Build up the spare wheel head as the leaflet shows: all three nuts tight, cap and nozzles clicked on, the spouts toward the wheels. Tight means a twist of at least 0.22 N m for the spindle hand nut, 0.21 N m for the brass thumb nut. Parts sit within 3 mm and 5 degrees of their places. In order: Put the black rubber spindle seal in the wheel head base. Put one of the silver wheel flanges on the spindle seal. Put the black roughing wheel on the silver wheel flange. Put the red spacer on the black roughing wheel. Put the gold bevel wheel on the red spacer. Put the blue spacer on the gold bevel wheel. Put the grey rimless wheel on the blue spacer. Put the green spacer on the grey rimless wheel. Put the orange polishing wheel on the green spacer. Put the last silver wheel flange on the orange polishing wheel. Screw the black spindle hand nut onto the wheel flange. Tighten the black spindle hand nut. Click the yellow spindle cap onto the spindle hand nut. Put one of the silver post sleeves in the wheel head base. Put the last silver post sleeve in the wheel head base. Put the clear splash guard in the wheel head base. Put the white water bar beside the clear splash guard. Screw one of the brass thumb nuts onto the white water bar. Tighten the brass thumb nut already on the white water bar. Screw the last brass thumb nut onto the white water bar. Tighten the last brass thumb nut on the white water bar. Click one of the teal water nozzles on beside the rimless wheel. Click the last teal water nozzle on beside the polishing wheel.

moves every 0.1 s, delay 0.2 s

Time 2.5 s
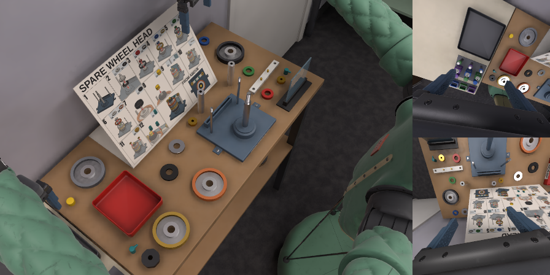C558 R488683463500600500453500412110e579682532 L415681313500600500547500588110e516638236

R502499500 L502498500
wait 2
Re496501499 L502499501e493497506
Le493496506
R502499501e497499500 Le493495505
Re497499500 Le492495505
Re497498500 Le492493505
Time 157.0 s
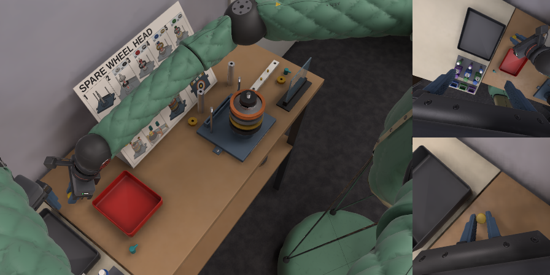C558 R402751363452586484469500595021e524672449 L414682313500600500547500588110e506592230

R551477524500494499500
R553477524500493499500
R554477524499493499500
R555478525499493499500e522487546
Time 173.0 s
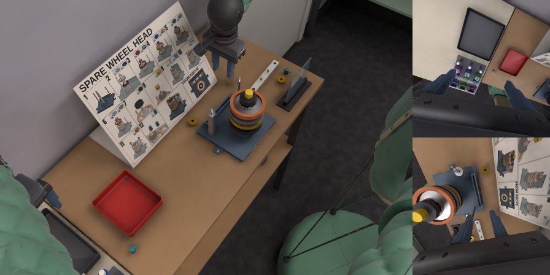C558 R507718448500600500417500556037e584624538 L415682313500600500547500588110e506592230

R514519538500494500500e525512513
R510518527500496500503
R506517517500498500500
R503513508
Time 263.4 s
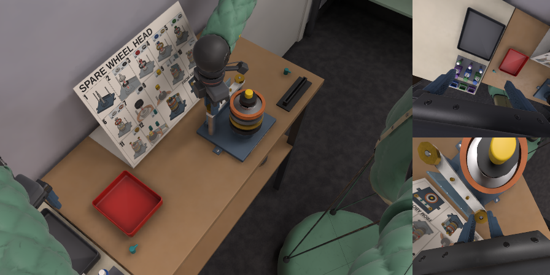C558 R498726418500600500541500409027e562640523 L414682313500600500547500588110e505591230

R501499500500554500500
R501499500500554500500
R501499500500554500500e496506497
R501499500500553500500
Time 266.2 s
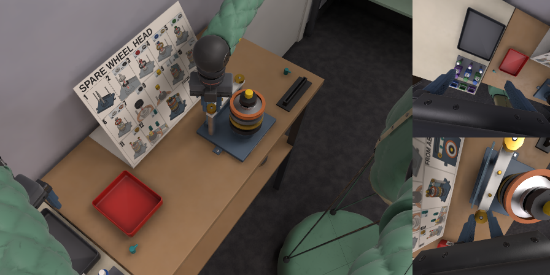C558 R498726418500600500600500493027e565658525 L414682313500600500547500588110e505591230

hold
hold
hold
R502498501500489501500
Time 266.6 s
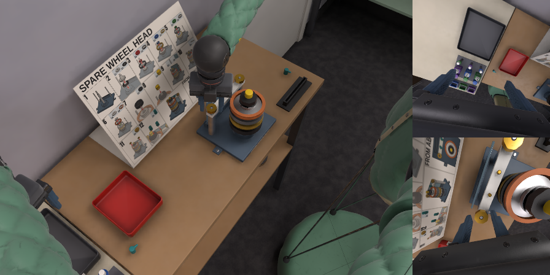C558 R498726418500600500600499493042e565658525 L414682313500600500547500588110e505591230

R502498501500468501500
R502498500500453500500e495492497
R501498500500448500500
R501498500500446500500
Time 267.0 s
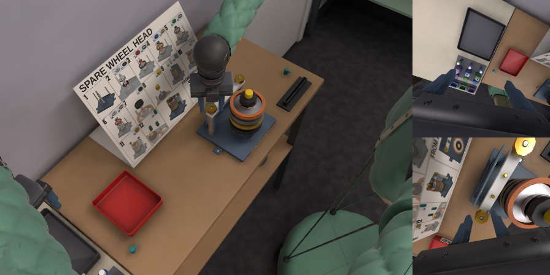C558 R498726418500600500599500515042e565657525 L414682313500600500547500588110e505591230

R501499501500446500500e495494496
R501498501500446500500
R502498501500447500500
R502499500500447500500e495494496
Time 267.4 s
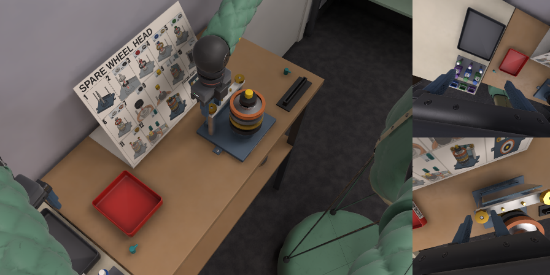C558 R498726418500600500558500581042e564653524 L414682313500600500547500588110e505591230

R502498500500445500500
R501498500499447500500
R501499501499447500500
R501498501500447501500e496493497
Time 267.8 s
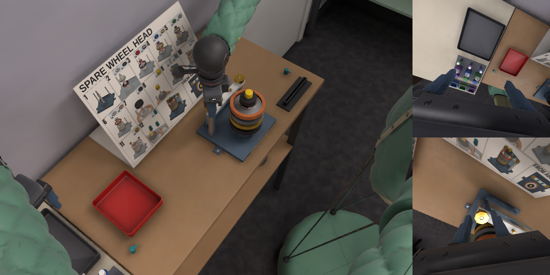C558 R498726418500600501481499598042e563649524 L414681313500600500547500588110e505590230

R502498501500447501500
R502499500500448500500
R501499500500447500500
R501498500500446500500
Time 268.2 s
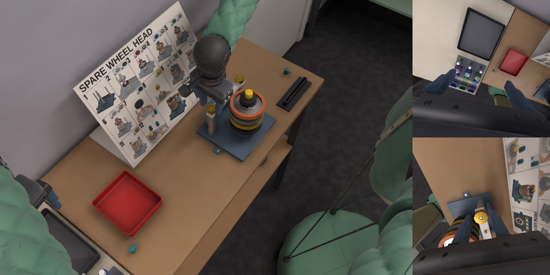C558 R498726418500600500416500554042e563646524 L414682313500600500547500588110e505591230

R502498501500446500500e495495495
R502499500500445500500
R502499500500447500500
R502499500500447500500
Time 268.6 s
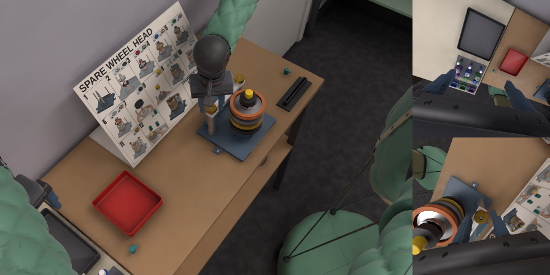C558 R498726418500600500403500477042e563644524 L414682313500600500547500588110e505591230

R501498501500447500500e496497497
R501498500500447500500
R501498500500447500500
R502499500500447500500
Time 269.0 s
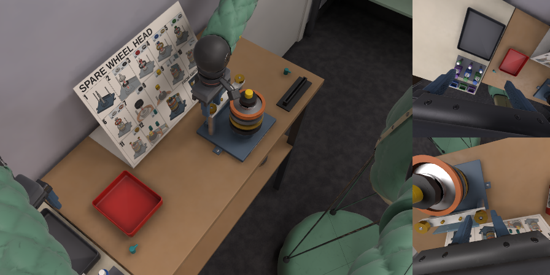C558 R498726418500600500450500413042e562641523 L414682313500600500547500588110e505590230

R502499501500448500500e496497496
R502499501500446500500
R501498500500451500500
R501497500500472500500
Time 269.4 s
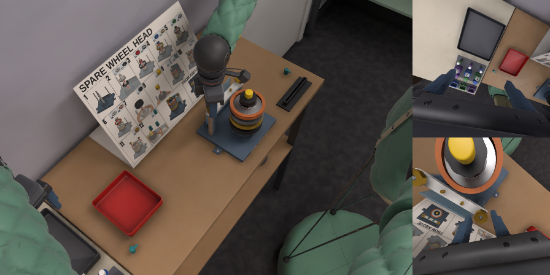C558 R498726418500600500527500404042e562639523 L414682313500600500547500588110e505591230

R502499500500491500500
hold
hold
R501498500500500500460
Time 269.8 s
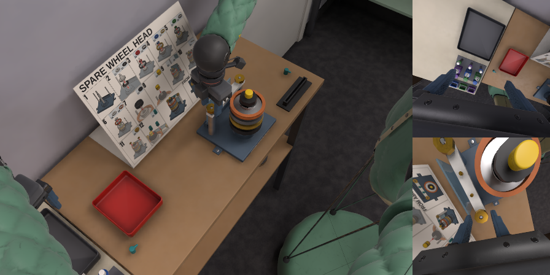C558 R498726418500600500567500426042e562639523 L414682313500600500547500588110e506591230

R501498500500500500460
R501499501500500500464
hold
R502499501500506500500
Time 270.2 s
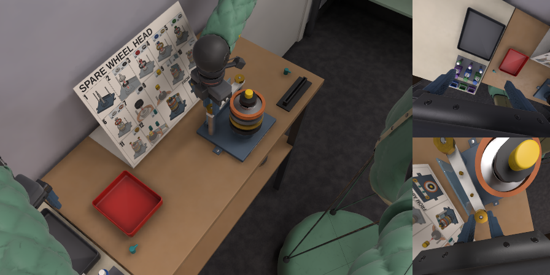C558 R498725418500600500568500426027e562639523 L414682313500600500547500588110e506591230

R502499501500525500500e496503496
R502499500500544500500
R502499500500553500500
R502499500500554500500
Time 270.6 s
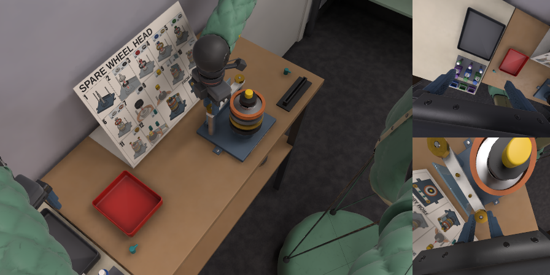C558 R498725418500600500555500417027e562639523 L414682313500600500547500588110e505591230

R502499500500555500500e496506496
R502499500500554500500
R502499500500554500500
R502499500500554500500
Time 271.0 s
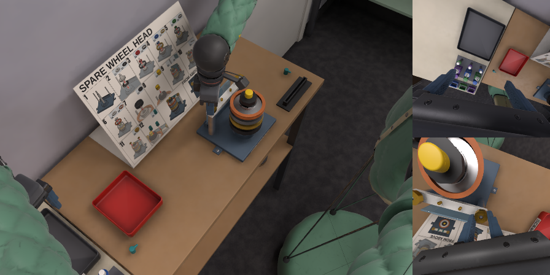C558 R498726418500600500478500402027e562640523 L414682313500600500547500588110e505591230

R502499499500554500500
R502499499500554500500e496508496
R501499499500554500500
R501499499500554500500
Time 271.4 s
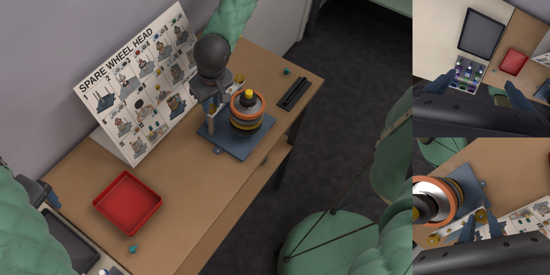C558 R498726418500600500414500449027e563643524 L414682313500600500547500588110e506591230

R501499499500555500500e497509497
R501499499500553500500
R501499499500553500500
R500499499499554500500e498508498
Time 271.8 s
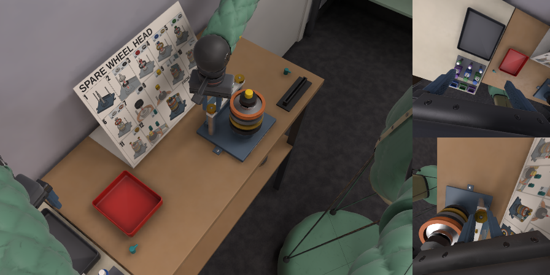C558 R498726419500600501404500528027e563645524 L414682313500600500547500588110e505591230

R500499499499554501500
R500499499500554501500
R500499499500554501500
R500499499500555501500
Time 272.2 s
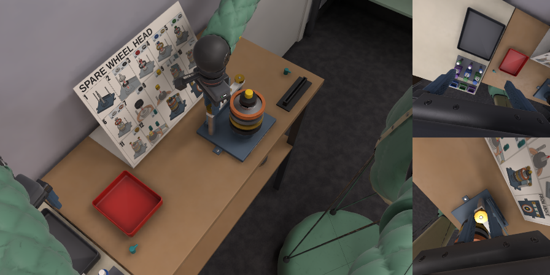C558 R498726418501600500454500589027e563648524 L415682313500600500547500588110e505591230

R500499500500553501500e498510497
R500499500500554501500
R500499500500555501500e499510498
R500499500500554501500
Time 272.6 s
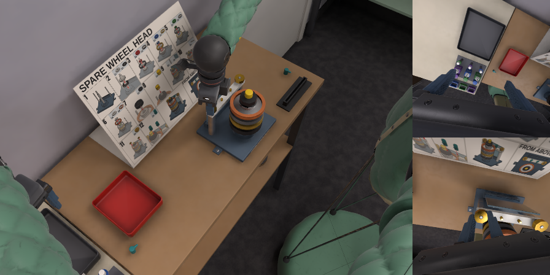C558 R498726418501600500532500595027e564652524 L414682313500600500547500588110e505591230

R500499500500554501500
R500499500500554500500e498510497
R500499501500543500500
R501499501500529500515
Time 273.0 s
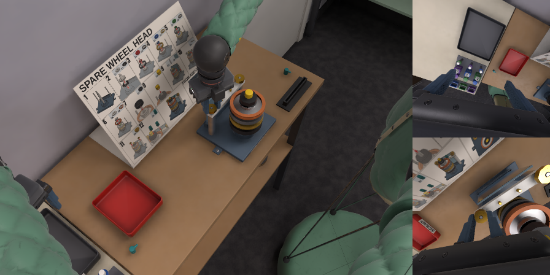C558 R498726418500600500591500541027e565656525 L414682313500600500547500588110e505591230

R501499501500515500500
hold
hold
hold
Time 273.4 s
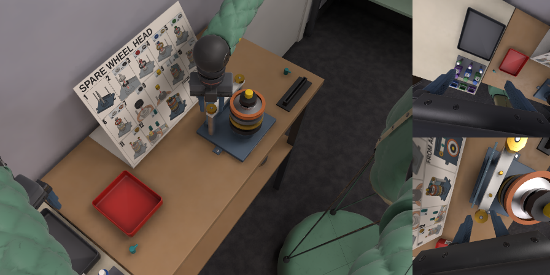C558 R498726418500600500600500496042e565658525 L414682313500600500547500588110e505591230

R502498500500484500500
R501498500500461500500
R501498500500449501500e495492497
R501498500500446501500
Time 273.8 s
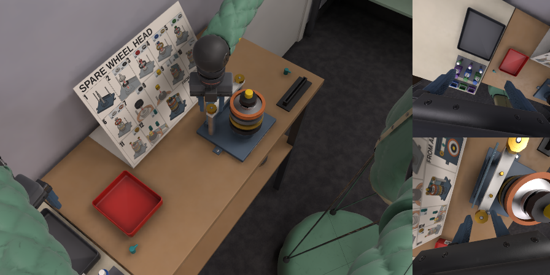C558 R498726418501600500600499504042e565657525 L414682313500600500547500588110e505591230

R501498500500446500500
R502498501500445500500e495492496
R502499501500445500500
R502498501500446500500
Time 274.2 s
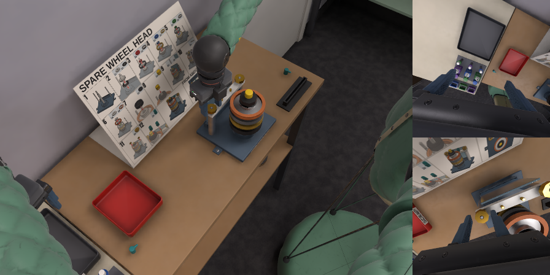C558 R498726418500600500567500574042e564653524 L414682313500600500547500588110e506591230

R502499500500445500500
R501498500500446500500e495494496
R501499500499446500500
R501498501499446500500
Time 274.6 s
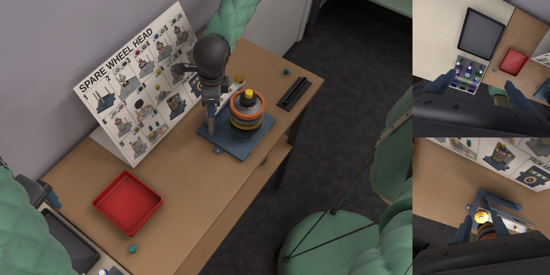C558 R498726418500600501491500600042e564650524 L414682313500600500547500588110e505591230

R502499501500447500500e496495497
R501498500500446501500
R501498500500446500500
R502498501500447500500
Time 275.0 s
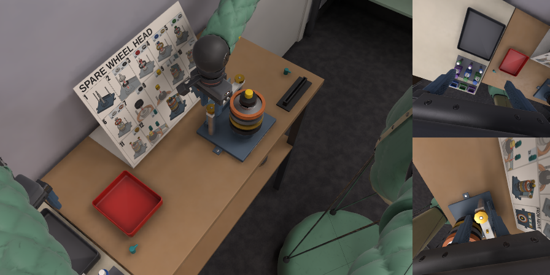C558 R498726418500600500421500561042e563646524 L414682313500600500547500588110e505591230

R502499500499447500500e496497496
R501499500500447500500 Le492501508
R501498501500446500500
R502499500500445500500
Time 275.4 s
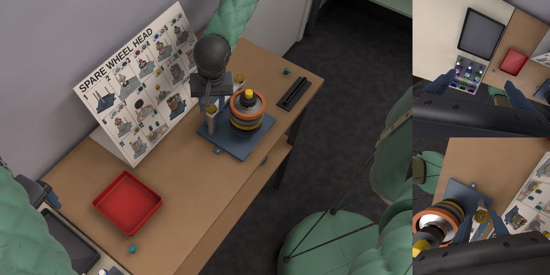C558 R498726418500600500401500484042e563644524 L414682313500600500547500588110e505590230

R501498500500446500500e496495496
R502499500500445500500
R502498500500447500500
R502499500500461500500
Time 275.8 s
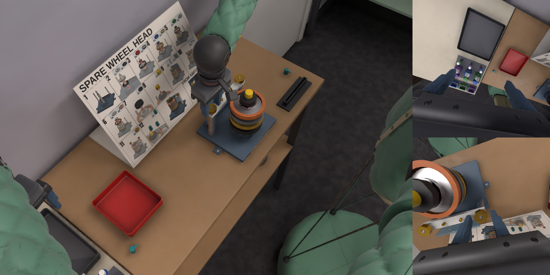C558 R498726418500600500444500417042e562641523 L414682313500600500547500588110e505591230

R501499501500482500500
hold
hold
R502499500500500500460
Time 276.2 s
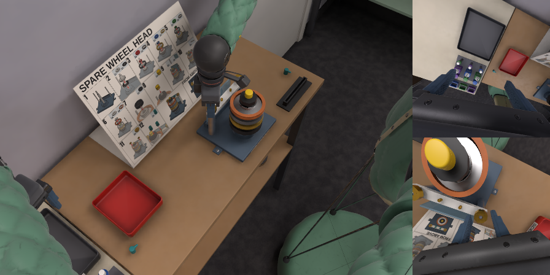C558 R498726418500600500497500400042e562640523 L414682313500600500547500588110e505591230

R502499500500500500460
R502498500500500500462
hold
hold
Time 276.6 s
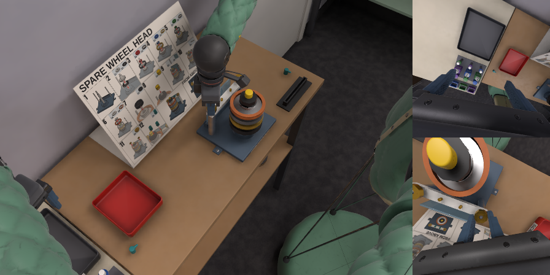C558 R498726418500600500498500400027e562640523 L414682313500600500547500588110e505591230

R501498500500514500500
R501498500500535500500e497505498
R501498500500547500500
R501498500500551500500e497506498
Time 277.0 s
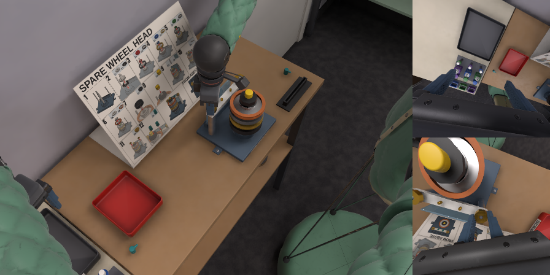C558 R498726418500600500482500402027e562641523 L414682313500600500547500588110e505591230

R501498500500551500500
R501498499500551500500
R501498499500551500500
R501498499500551501500e497507497
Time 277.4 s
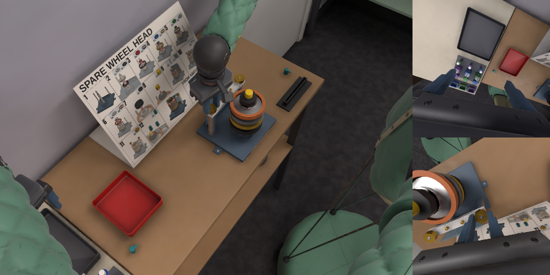C558 R498726418500600500419500442027e562642523 L414682313500600500547500588110e505591230

R501498499500552501500
R501498499500552500500e497507497
R501498499500551501500
R501498499500551501500
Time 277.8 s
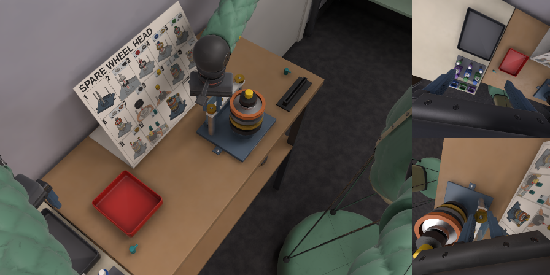C558 R498726418500600501401500515027e563645524 L414682313500600500547500588110e505591230

R501498499499551501500e500509500
R500498499500552501500
R500498499500548501500
R500498499500543501500
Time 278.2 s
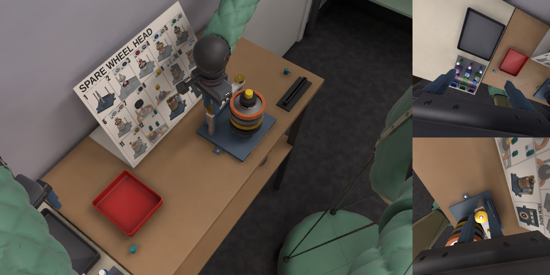C558 R498726418501600500439500579027e563647524 L414682313500600500547500588110e505591230

R500498500500537501500
R500498500500532501500e498504498
R500498500500526501500
R500498500500521501500
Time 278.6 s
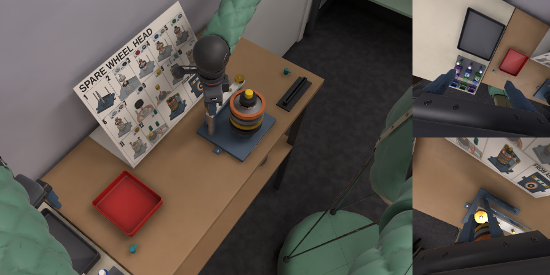C558 R498726418501600500496500600027e564650524 L414682313500600500547500588110e505591230

R500498500500518501500
R500498500500517501500
R500498500500517501500
R500498500500517501500
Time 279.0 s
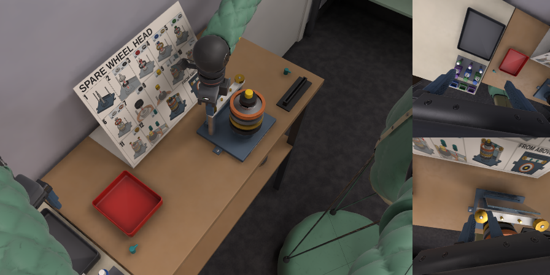C558 R498726418501600500527500596027e564651524 L414682313500600500547500588110e505591230

R500498500500517501500
R500498500500517501500
R500498500500518501500
R500498500500518501500e497502497
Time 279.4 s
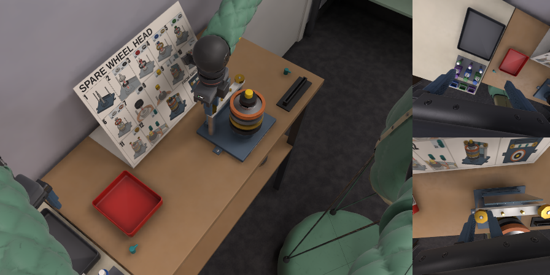C558 R498726418501600500550500586027e564652524 L414682313500600500547500588110e505591230

R500498500500514501500
R500498500500510501500
R500498500500508500500
R501499500500498500500
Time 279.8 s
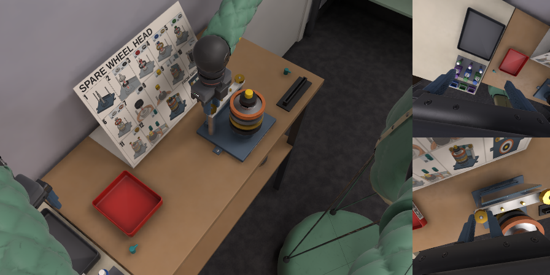C558 R498726418500600500568500573027e564653524 L414682313500600500547500588110e505591230

hold
hold
hold
hold
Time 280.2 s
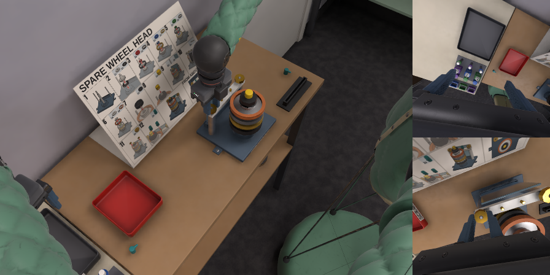C558 R498726418501600500569499573027e564653524 L414682313500600500547500588110e505591230

R501499500500498500515
hold
hold
R502498501
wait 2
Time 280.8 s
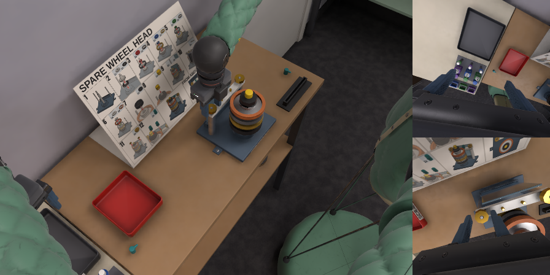C558 R498726418501600500568499574042e564653524 L414682313500600500547500588110e505591230

hold
hold
R501494500
R502489501
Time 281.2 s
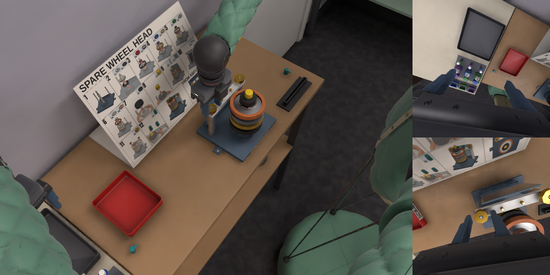C558 R498726418501600500567499574042e564653524 L414682313500600500547500588110e505591230

R505483504
R510479509500500501503
R518481516
R526487523500499500497
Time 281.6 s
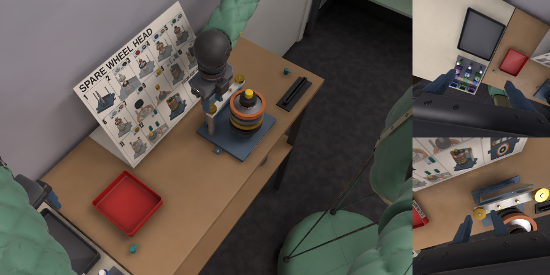C558 R499721419501600500567499574042e565651525 L414682313500600500547500588110e505591230

R533495531499498499500e532497523
R539500537500498500500
R543504541500498500500
R545506541500498500495
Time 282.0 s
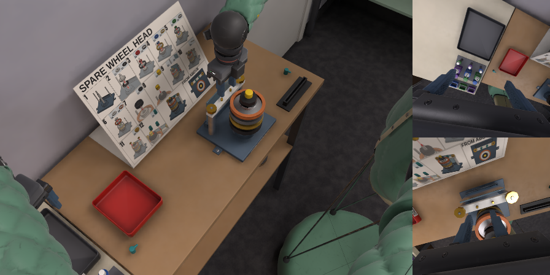C558 R511717430500600500566500575039e576648534 L414682313500600500547500588110e505591230

R545506542500497499500e555502526
R544507541e556500523
R542509540500498500500e558501520
R541512539500498500496
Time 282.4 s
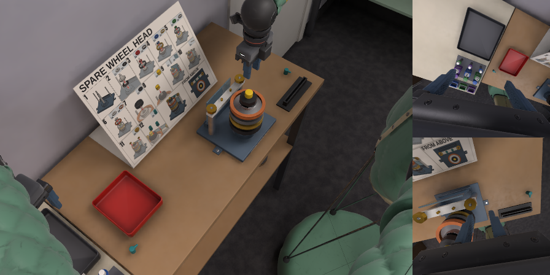C558 R529720449500600500563500578034e601648548 L415681313500600500547500588110e505591230

R540518538500498499500
R539524536500498500500
R537530534500497500500e552509506
R534534532501497500497e545509503
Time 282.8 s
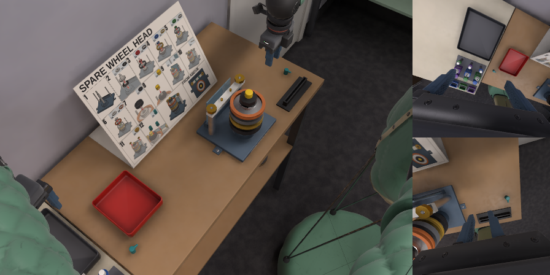C558 R547727466500600500561500579030e629650556 L415682313500600500547500588110e505591230

R528535526501498500507e535510501
R522533520500499500500e525511499
R516529514e516510499
R510524509e506508499
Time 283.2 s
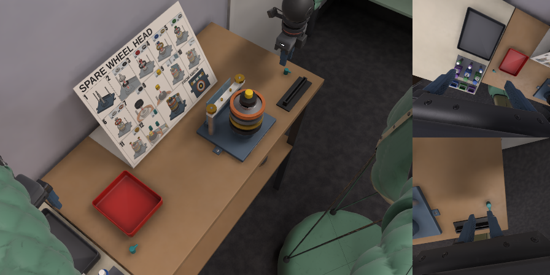C558 R560741478500600500558500582027e650654558 L415681313500600500547500588110e505591230

R505514504
R502508501
hold
hold
